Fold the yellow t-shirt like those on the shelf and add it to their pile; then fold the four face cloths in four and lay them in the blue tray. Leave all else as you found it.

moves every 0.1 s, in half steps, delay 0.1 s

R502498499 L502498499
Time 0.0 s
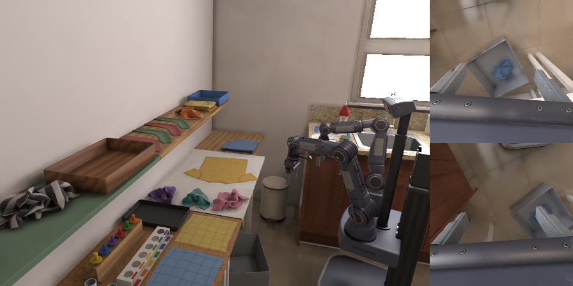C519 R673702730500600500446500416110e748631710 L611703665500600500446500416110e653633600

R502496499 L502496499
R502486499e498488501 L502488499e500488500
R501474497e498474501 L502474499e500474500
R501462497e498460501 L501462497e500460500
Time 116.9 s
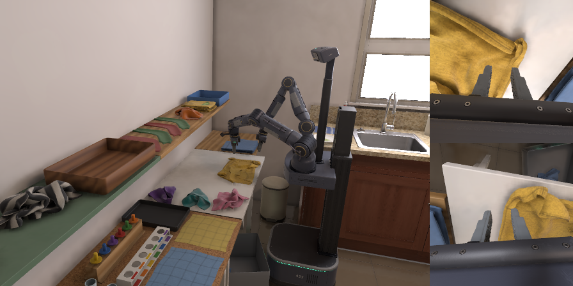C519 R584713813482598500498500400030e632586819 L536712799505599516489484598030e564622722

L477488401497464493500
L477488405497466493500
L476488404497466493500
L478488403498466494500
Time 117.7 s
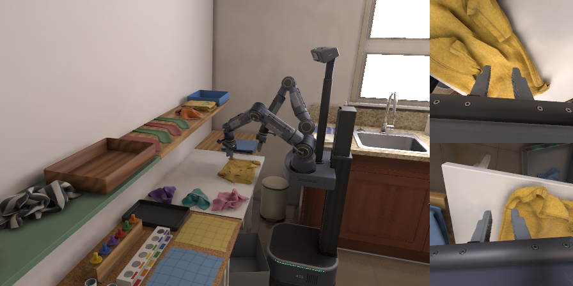C519 R584713813482598500498500400030e632587819 L525707758506599515440491580033e563608696

L478488403498466494500
L478486403498466494500
L476486404497466493500
L476488404497464493503
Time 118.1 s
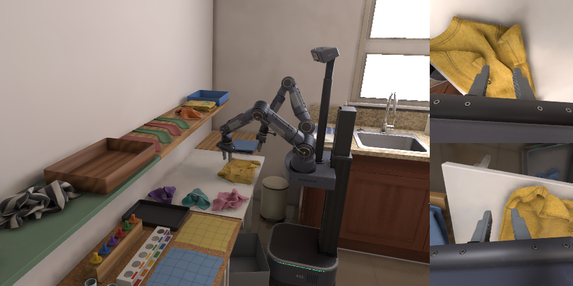C519 R584713814482598500498500400030e632587819 L520705738507599516422495563037e565604684

L477488405497464493500
L479490411498468494500
L486492443498480496500
L497496477
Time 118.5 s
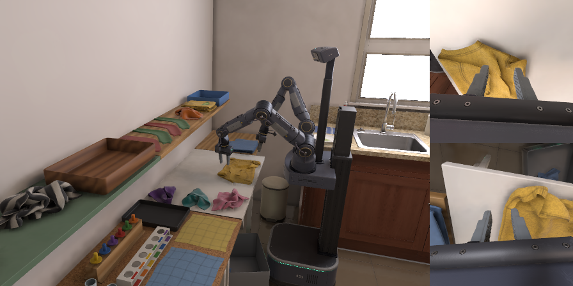C519 R584713813482598500498500400030e632587819 L516703722507599516411499545040e567603676

hold
hold
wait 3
L501500502
hold
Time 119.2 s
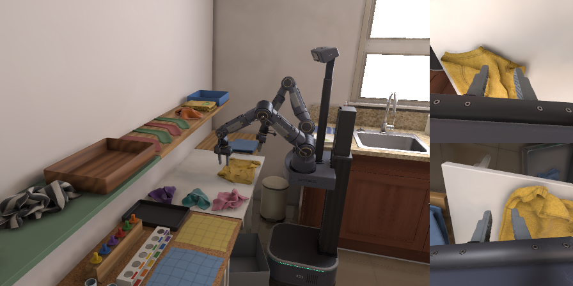C519 R584713813482598500498500400030e632587819 L516703721508599515410500544040e567603676

R502498499
hold
hold
R485498496501486497500 L503502507498498501500
R466496491501470497500 L504508516498496501500
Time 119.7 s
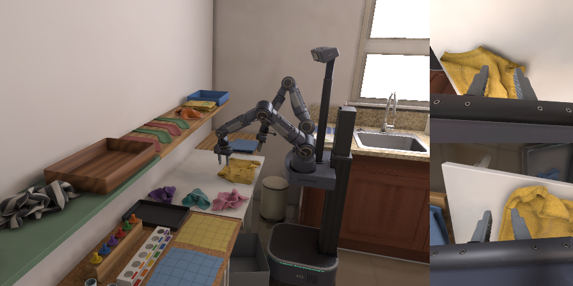C519 R583713813483599500501500400030e632587819 L516703722507599515410500544040e567603677

R455496491502464495500 L503512523496494502500
R456494493502464495500 L502512521496494502500
R457494490502464495500e480526524 L504510520496494502500
R459494489501464497500 L504510520496494502500
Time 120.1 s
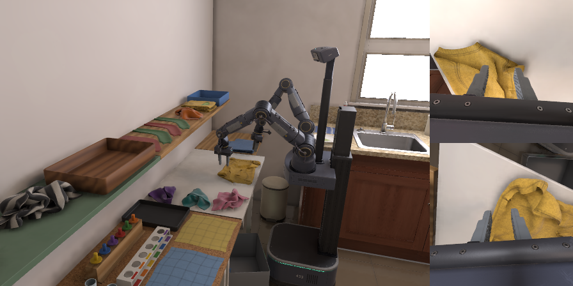C519 R573712811488599497530501404030e628591824 L516706727506599513408500540040e566604681

R457496490501462497500 L505510522496494502500
R457494492503462497500 L504510520496494502500
R457494492502464495500 L503510518496494502500
R457494490502464495500 L502510521497494503500
